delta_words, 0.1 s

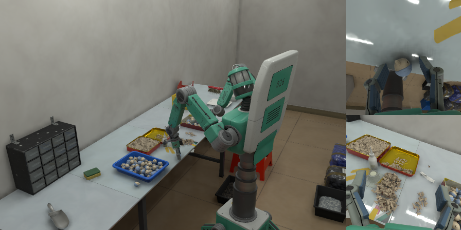R 136 999 2259, -88 41 26, 29 0 96, 116. L 27 1171 2005, 21 98 1, 0 -1 100, 60. Base. Camera 1346, -1 39 92, 100 1 0

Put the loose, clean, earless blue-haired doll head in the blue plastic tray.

R right 0 L right 0 close 35 B500500500
